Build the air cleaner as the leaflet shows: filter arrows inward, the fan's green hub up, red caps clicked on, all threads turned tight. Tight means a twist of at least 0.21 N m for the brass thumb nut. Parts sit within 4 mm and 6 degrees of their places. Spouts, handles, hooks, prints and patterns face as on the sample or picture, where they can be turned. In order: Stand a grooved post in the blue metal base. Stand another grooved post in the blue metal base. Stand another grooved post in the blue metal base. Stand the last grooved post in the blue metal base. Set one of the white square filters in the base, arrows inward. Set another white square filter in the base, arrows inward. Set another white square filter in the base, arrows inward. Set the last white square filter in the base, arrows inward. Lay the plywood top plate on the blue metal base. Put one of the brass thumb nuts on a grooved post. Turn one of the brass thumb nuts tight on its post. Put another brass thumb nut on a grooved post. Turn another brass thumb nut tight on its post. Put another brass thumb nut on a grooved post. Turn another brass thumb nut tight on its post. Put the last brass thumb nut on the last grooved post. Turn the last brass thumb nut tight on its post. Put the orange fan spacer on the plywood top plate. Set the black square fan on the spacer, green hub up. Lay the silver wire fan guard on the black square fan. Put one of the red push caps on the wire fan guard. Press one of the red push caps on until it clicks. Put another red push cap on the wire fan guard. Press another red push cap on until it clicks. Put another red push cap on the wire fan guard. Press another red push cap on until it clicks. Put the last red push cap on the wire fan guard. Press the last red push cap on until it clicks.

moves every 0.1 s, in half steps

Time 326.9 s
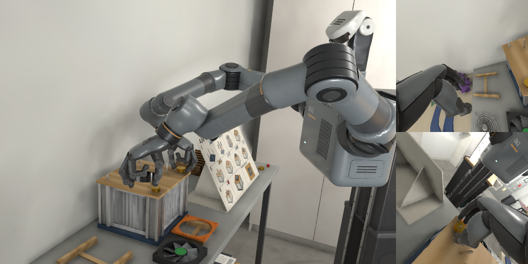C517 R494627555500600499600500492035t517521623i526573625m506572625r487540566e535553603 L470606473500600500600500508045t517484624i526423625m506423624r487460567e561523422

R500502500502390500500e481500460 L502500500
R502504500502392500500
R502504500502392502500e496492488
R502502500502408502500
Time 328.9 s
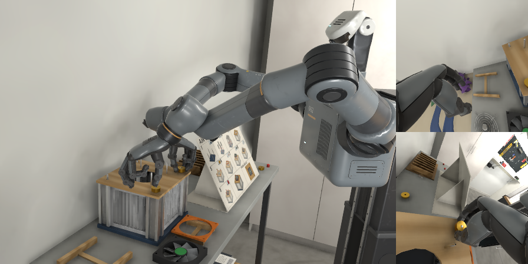C517 R494628555500600501586500551021t516527623i525565625m506565624r487540564e532554597 L470606473500600500600500508045t517484624i526423625m506423624r487460567e561523422

R500498502498606500500t504527491i499485495m500487495r500500497e508504520
R500498502498606500500t504530489i499483494m500485494
R500500500500606500500t505532488i499482494m500484493r500500497e523498544
R500500500500606500500
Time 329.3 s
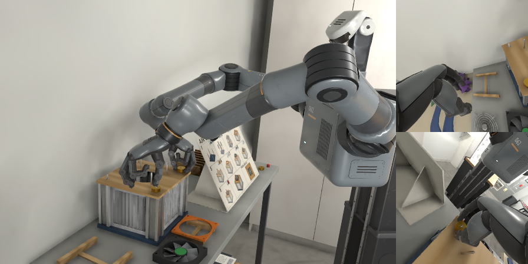C517 R494628555501600501599500483020t516528623i525564625m506565624r487540561e535554604 L470606473500600500600500508045t517484624i526423625m506423624r487460567e561523422

R500498500498606502500r500501497e543484565
R500498502498606502500
R500498500498600502500
R500498500498564502500r500501499e537480539
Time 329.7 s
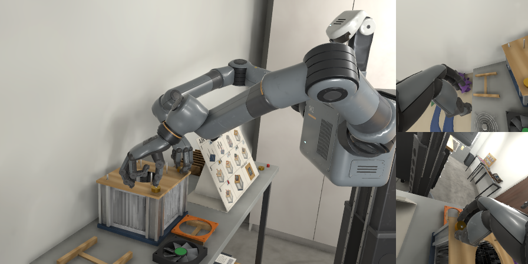C517 R495628555501600500553500415020t516528623i525564625m506565624r487541558e546551618 L470606473500600500600500508045t517484624i526423625m506423624r487460567e561523422

hold
hold
hold
R498498500500522500500
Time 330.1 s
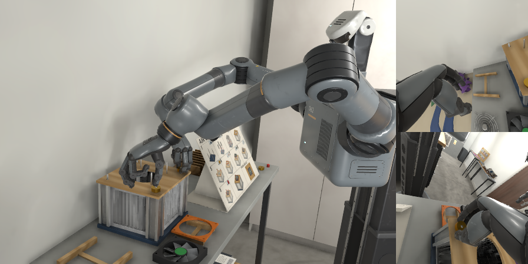C517 R495628555501600500548500412020t516528623i525564625m506565624r487542557e547549619 L470606473500600500600500508045t517484624i526423625m506423624r487460567e561523422

R498500500500546502500
R498500500500554502500
R498498500500552502500
R496498500500532502500t507532487r500501499
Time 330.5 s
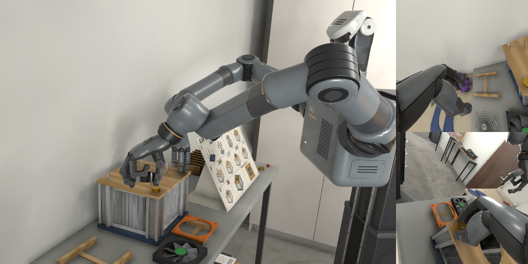C517 R495628554501600500512500401019t515528623i525562624m506565625r487542557e554547625 L470606473500600500600500508045t517484624i526423625m506423624r487460567e561523422

hold
R494498502500502502500
hold
R494498502500506502500
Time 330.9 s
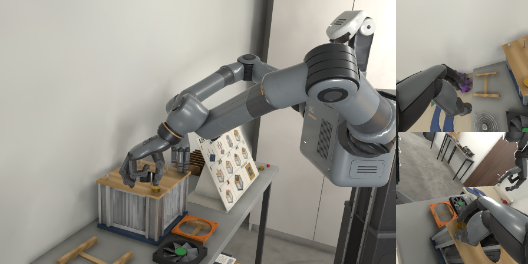C517 R495628554501600500509500400019t517528623i525563625m506565625r486543556e555547625 L470606473500600500600500508045t517484624i526423625m506423624r487460567e561523422

R494500502502536502500
R494500504504568502500e538472519
R496498502500560504500
hold
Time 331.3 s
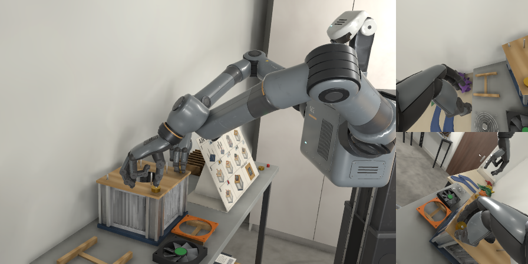C517 R496628554501600500473500404018t516529623i525562624m506565625r486543556e561543628 L471606473500600500600500508045t517484624i526423625m506423624r487460567e561523422

R494498504500506502500
Ri499485495m500482492
hold
R494498506t505527490i499487495m500484493
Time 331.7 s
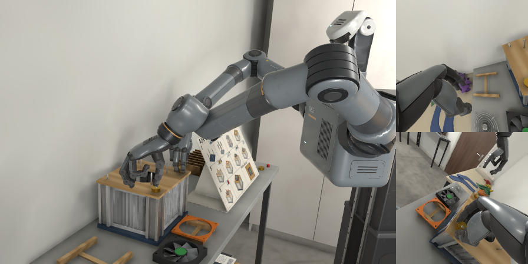C517 R496628554501600500472500404018t516529623i525562625m506565625r486543556e561543629 L470606473500600500600500508045t517484624i526423625m506423624r487460567e561523422

R494500504t502513496i500494498m500492497
R496500502t500499500i500500499m500499500
R498500502500500500500t500499500i500501500m500501500
Rt500499500i500502500m500502500
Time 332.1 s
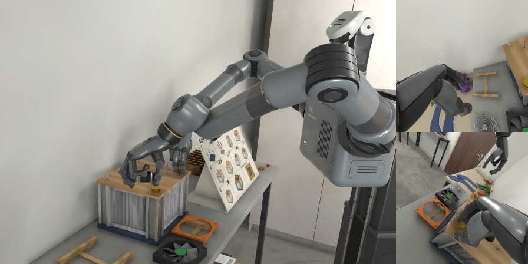C517 R496628554501600500472500404022t516526623i525564624m506567625r486543556e561543629 L470606473500600500600500508045t517484624i526423625m506423624r487460567e561523422

R500498502t500499500i500502500m500502500
R502494502t500497500i500503500m500503500
R504486500t501494500i501508500m500507499r500498504
R502482500t501495500i501509500m500505499r500499505
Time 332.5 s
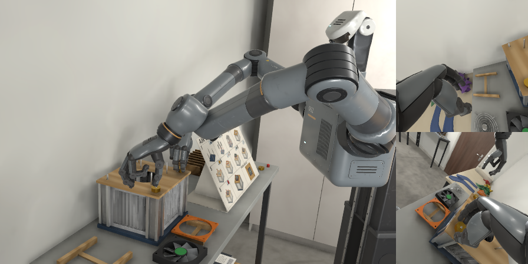C517 R496626554501600500472500404032t516523623i526570625m506572625r487542558e562542629 L470606473500600500600500508045t517484624i526423625m506423624r487460567e561523422

R502480500i501505500m500502500r500500506
R500480500r500499506
R500486498r500499505
hold
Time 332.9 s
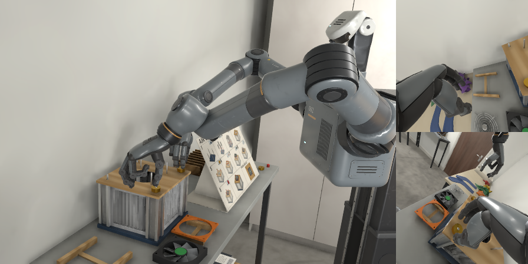C517 R496623554501600500472500404036t517521623i526573625m506573625r487541565e563541629 L470606473500600500600500508045t517484624i526423625m506423624r487460567e561523422

R502498500r500499502
hold
hold
R498500500500472500500
R496500500500434500500e458512477
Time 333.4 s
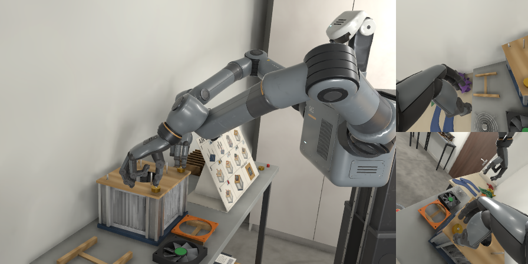C517 R496623554501600500487501401036t517521623i526573625m506573625r487540567e562542629 L470606473500600500600500508045t517484624i526423625m506423624r487460567e561523422

R496500500500414500500
R494500498498408498500
R496502500500406498500e435524449
R498500500500406500500
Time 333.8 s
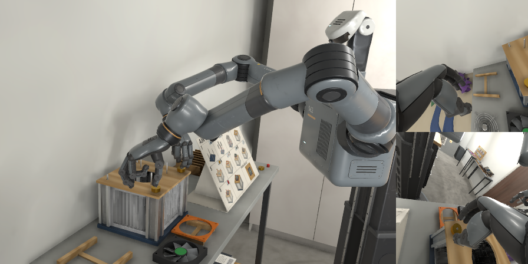C517 R495623554501600500553499415036t517521623i526573625m506573625r487540567e549547620 L470606473500600500600500508045t517484624i526423625m506423624r487460567e561523422

R498498500500408500500
R498500500500408500500e449516439
R498500500502408500500
R498500500502408500500
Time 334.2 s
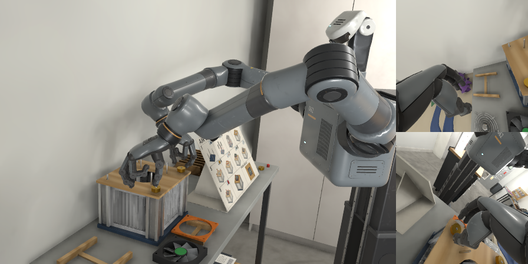C517 R494623554501600499595498469036t517521623i526573625m506573625r487540567e538551608 L470606473500600500600500508045t517484624i526423625m506423624r487460567e561523422

R498500500502436500500
R500500500502472500500
hold
hold
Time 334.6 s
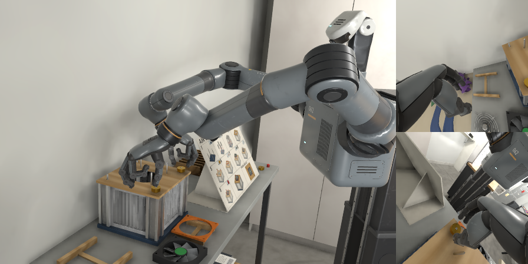C517 R494623554502600500599498490036t517521623i526573625m506573625r487540567e535552603 L470606473500600500600500508045t517484624i526423625m506423624r487460567e561523422

R500512502
R500522500e500502498
R500526500502500502500
R500522500
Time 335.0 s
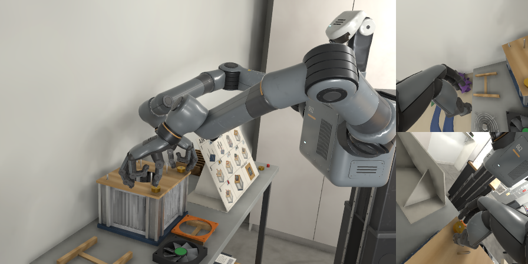C517 R494627554501600500599499490036t517521623i526573625m506573625r487540567e535553603 L470606473500600500600500508045t517484624i526423625m506423624r487460567e561523422

R500514500
hold
hold
hold
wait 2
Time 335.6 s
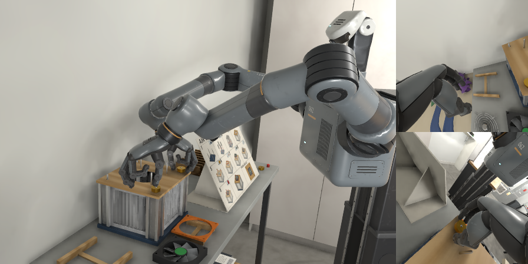C517 R494628554501600501599499490036t517521623i526573625m506573625r487540567e535554603 L470606473500600500600500508045t517484624i526423625m506423624r487460567e561523422

R502500500500502500500t500504501i500495500m500494500
hold
R500500500500502500500t500504500i500495500m500494500
Rt500506500i500495500m500494500
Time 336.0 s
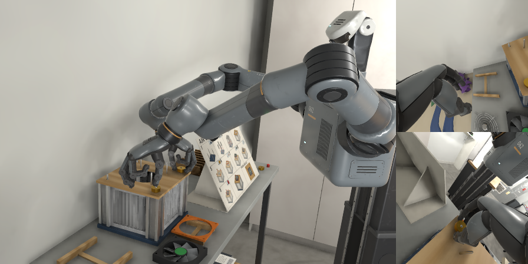C517 R494628554501600501599499488026t517525624i525568625m506567625r487540567e535554603 L470606473500600500600500508045t517484624i526423625m506423624r487460567e561523422

R500500500500502500500i500495500m500494500
Rt500505500i500495500m500499499
R500500500500502500500t501511497i500495498m500494497r500500499
Rt502524492i499490496m500488494r500500497
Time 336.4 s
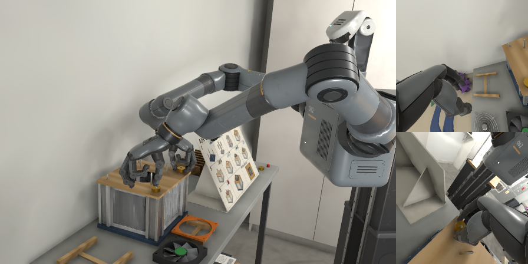C517 R494628554501600501599499487022t517527624i525565625m506565625r487540566e535554603 L470606473500600500600500508045t517484624i526423625m506423624r487460567e561523422

R500500500500502500500t503529489i499487495m500485494
R500498500500506500500t502522492i499490497m500488495r500500497
R500498500500528500500t502522492i499488497m500486495r500500497
R502498500500552502500r500500497
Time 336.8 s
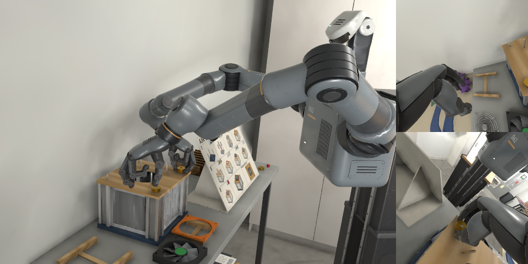C517 R494628555501600501596499473020t515528623i525564624m506566625r487540562e536554604 L470606473500600500600500508045t517484624i526423625m506423624r487460567e561523422

R502498500500568502500t504525491i499487496m500484494r500500497e525488540
R498498498498568500500t506529489i499487496m500483493r500500497
R498498496498544500500t508532487i499487495m500481491
R496498496m500480491r500501498
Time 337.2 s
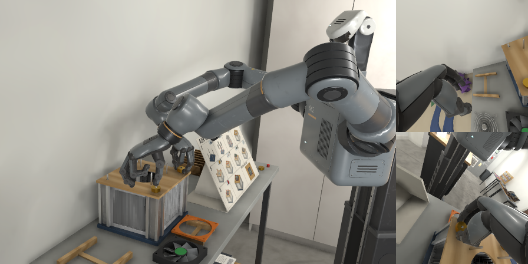C517 R495628555501600500579499439019t513528623i525562624m506566625r487540559e541553612 L470606473500600500600500508045t517484624i526423625m506423624r487460567e561523422

Rt510532487r500501498
R496498496
hold
R496498496500508502500t510532487r500501499
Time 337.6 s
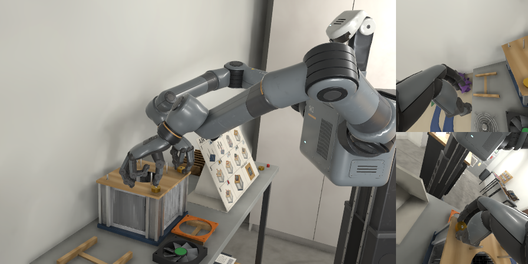C517 R495628555501600500579499439019t513529623i525563624m506566625r487541557e541553612 L470606473500600500600500508045t517484624i526423625m506423624r487460567e561523422

R496498496500524502500
R496498496500532500500
R496498498500522500500
hold
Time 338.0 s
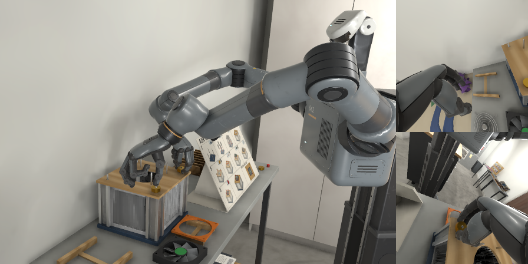C517 R495628555501600500569499428019t514529623i525563624m506566625r487542557e543552615 L470606473500600500600500508045t517484624i526423625m506423624r487460567e561523422

hold
R496498496500520502500e508490508
R496498496500534502500t511532487r500501500
R496498498500526502500
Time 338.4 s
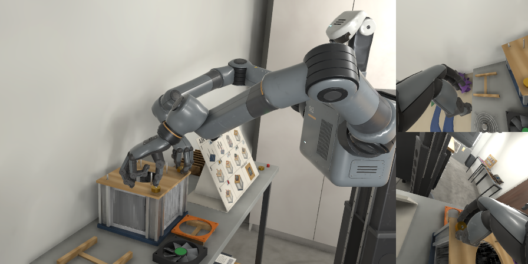C517 R495628555501600500560500420019t514528623i525563624m506566625r487542557e545551617 L470606473500600500600500508045t517484624i526423625m506423624r487460567e561523422

hold
hold
R494498496500520500500
R494498498500534500500
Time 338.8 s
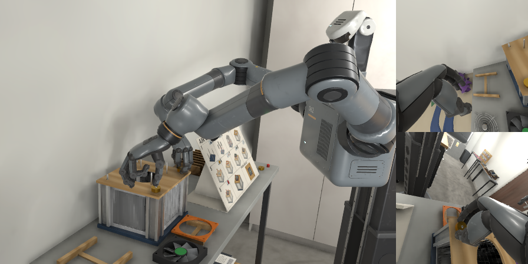C517 R495628555501600500552500415019t515528623i525563624m506566625r486543557e547550619 L470606473500600500600500508045t517484624i526423625m506423624r487460567e561523422

R496498498500526502500
hold
hold
Rt508525491i499490497m500484493
R494498498t503509498i500497499m500495498
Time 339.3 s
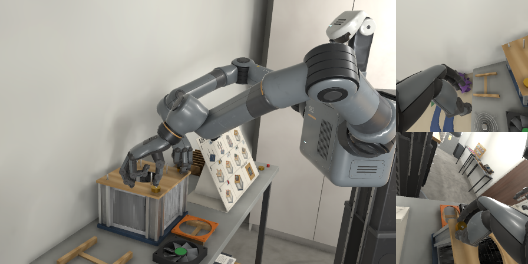C517 R495628555501600500544500410020t515528623i525563624m506566625r486543557e549550621 L470606473500600500600500508045t517484624i526423625m506423624r487460567e561523422

Rt500499500i500501500m500501500
Rt500499500i500501500m500501500
Rt501498500i500502500m500501500
R494500498500502500500t501498500i500501500m500502500
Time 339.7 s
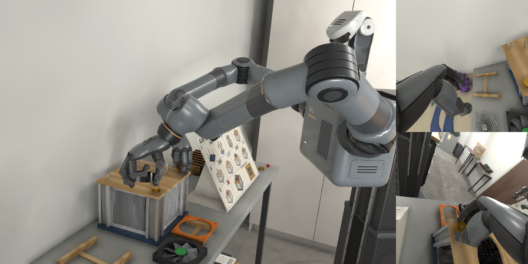C517 R495628554501600500543500410025t515525623i525566624m506568625r486543557e549550621 L470606473500600500600500508045t517484624i526423625m506423624r487460567e561523422

Rt501495500i500505500m500505500r500499502
Rt501490500i501512500m500509499r500499505
Rt501492500i501513500r500497506
R502500502i501507500r500498506
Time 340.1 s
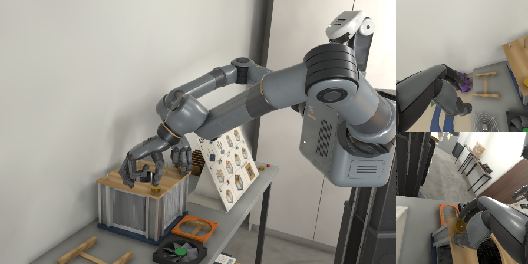C517 R494628554501600500542500409043t516517623i526578624m506576625r487541562e549550620 L470606473500600500600500508045t517484624i526423625m506423624r487460567e561523422

Ri500501500r500499505
Ri500498500r500500504 L500500500
hold
hold
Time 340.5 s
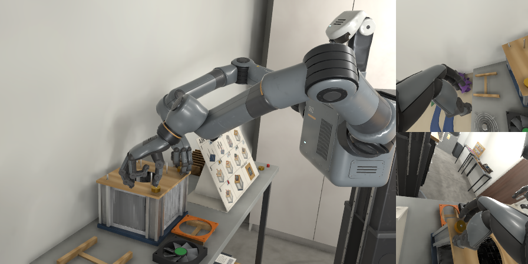C517 R494628554501600500542500409044t516516623i526577624m506577624r487540566e549550621 L470606473500600500600500508045t517484624i526423625m506423624r487460567e561523422

R502480498t501500500 L500482500
R508462500e510478504 L500464500
R538460505 L502446498
R570468507 L504440498
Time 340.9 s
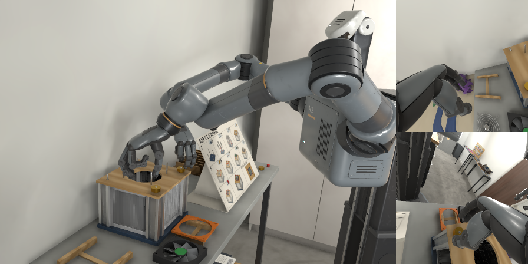C517 R500622555501600500542500409044t517516623i526577624m506577624r487540566e552546623 L470598473500600500600500508045t517484624i526423625m506423624r487460567e563521421

R592474508 L504448502
R600476510 L502462502e510484506
R602480510 L500480502
R600482508
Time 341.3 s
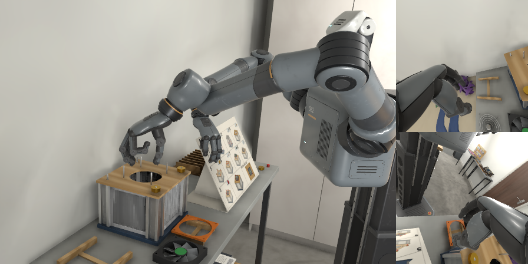C517 R521617557500600500542501409044t517516623i526577624m506577624r487540566e568542632 L470591473500600500600500508045t517484624i526423625m506423624r487460567e565518422

R594482508
R584484507
R564488505
R542492503
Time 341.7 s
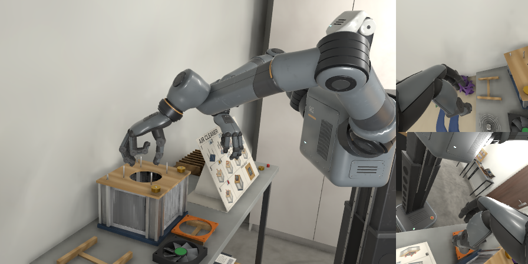C517 R537614558500600501542501409044t517516623i526577624m506577624r487540566e583540637 L470591473500600500600500508045t517484624i526423625m506423624r487460567e565518422

R520496502
hold
hold
hold
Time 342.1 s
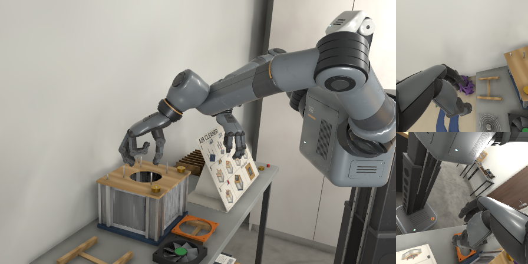C517 R539613559501600501542500409044t517516623i526577624m506577624r487540566e586540638 L470591473500600500600500508045t517484624i526423625m506423624r487460567e565518422

B500500499
B501500491
B503500477
R500500502 L498500502 B506500461
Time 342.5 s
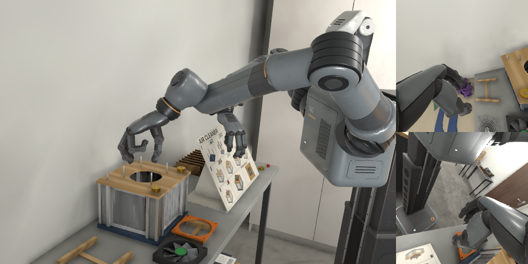C517 R540613560501600501540500408044t517516623i526577624m506577624r487540566e588540639 L469591477500600500600500506045t517484624i526423625m506423624r487460567e562518423

B508500447
L496500508 B509499437
R500500504 B510499431
B510499429
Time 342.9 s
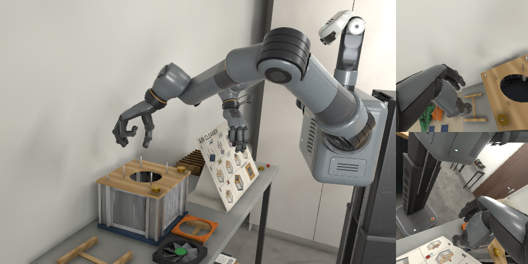C517 R546613578501600500520500402044t517516623i526577624m506577624r487540566e607540643 L459591511500600500599500485045t517484624i526423625m506423624r487460567e543518437

B510499430
B510499435
B509499444
B506500456
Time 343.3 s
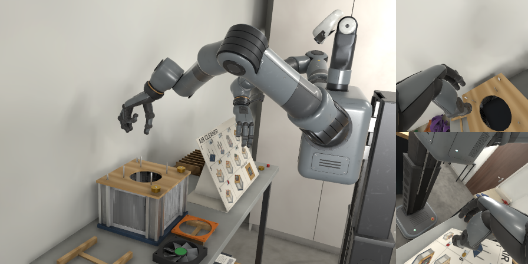C517 R555613592501600500501500400044t517516623i526577624m506577624r487540566e628540645 L457591543500600500594500467045t517484624i526423625m506423624r487460567e524518455

L501500497 B504500470
L502498495 B502500486
R500498496 L500498491
hold
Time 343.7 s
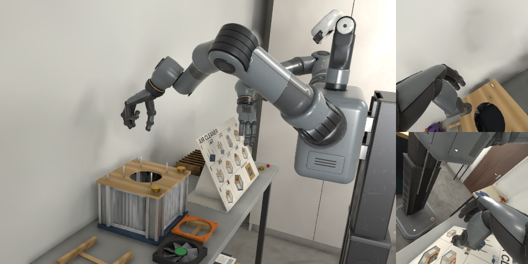C517 R557613595501600500497500400044t517516623i526577624m506577624r487540566e634540644 L457591549500600500593500463045t517484624i526423625m506423624r487460567e520518461

R498500496
hold
hold
hold
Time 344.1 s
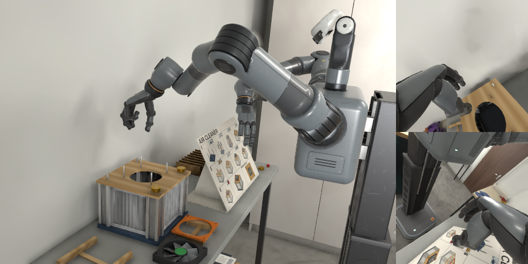C517 R557613594501600500498500400044t517516623i526577624m506577624r487540566e634540645 L457591548500600500593500463045t517484624i526423625m506423624r487460567e520518460

hold
hold
R499502498 L499502498
R500510500e500510500 L500510500e500510500
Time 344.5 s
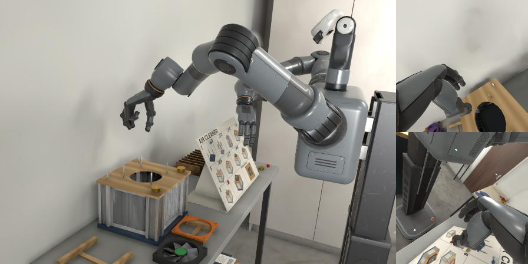C517 R557614594501600500498500400044t517516623i526577624m506577624r487540566e634540645 L457591548500600500593500463045t517484624i526423625m506423624r487460567e520518460

R501524502e500524500 L501524502e500524500
R501538502e500536500 L500538500e500536500
R500548500e498542501 L500548500e498544501
R499550498e496544502 L500552500e498546501
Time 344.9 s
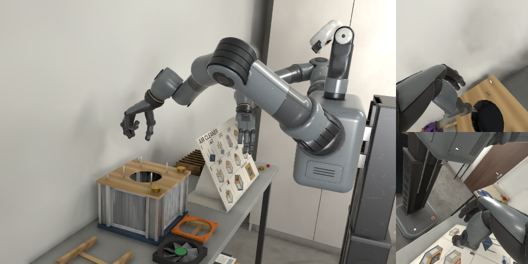C517 R557623594501600500497500400044t517516623i526577624m506577624r487540566e634547645 L457601548500600500593500463045t517484624i526423625m506423624r487460567e519525460

R499544498e498542501 L500544500e500544500
R500542500e500542500 L500540500e500542500
R500540500e500542500 L500538500e500542500
R501542502e500542500 L500540500e500542500
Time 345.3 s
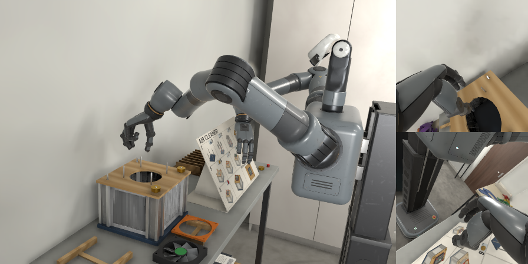C517 R557632594501600500497500400044t517516623i526577624m506577624r487540566e633556645 L457610549500600500593500463045t517484624i526423625m506423624r487460567e519535461

R500540500e502542499 L500540500e500542500
R500542500e502542499 L500544500e500542500
R500540500e500542500 L500542500e500542500
R500532500e502540499 L502532499e502538499
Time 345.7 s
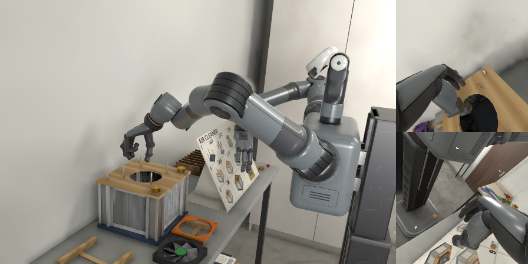C517 R557641594501600500498500400044t517516623i526577624m506577624r487540566e633566645 L457619549500600500593500463045t517484624i526423625m506423624r487460567e519544461

R502518499e504532498 L502518499e504528498
hold
hold
hold
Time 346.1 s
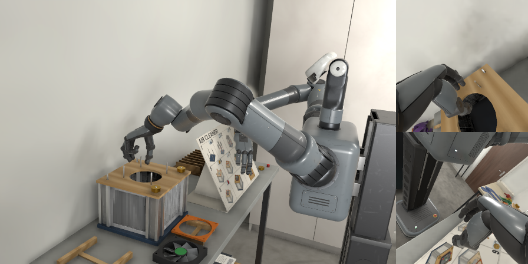C517 R557642594501600500497500400044t517516623i526577624m506577624r487540566e634570644 L457620548500600500593500463045t517484624i526423625m506423624r487460567e520547460

hold
hold
R500502500 L500488500500506500500
L502476504500514500500
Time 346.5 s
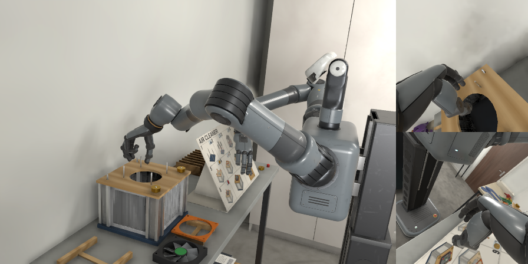C517 R557643594501600500497500400044t517516623i526577624m506577624r487540566e634570645 L457619549500600500592500460045t517484624i526423625m506423624r487460567e520547460

L506468517500522500500
L509468533500530500500
L514478558500534500500
L519490577500534500500e488502545
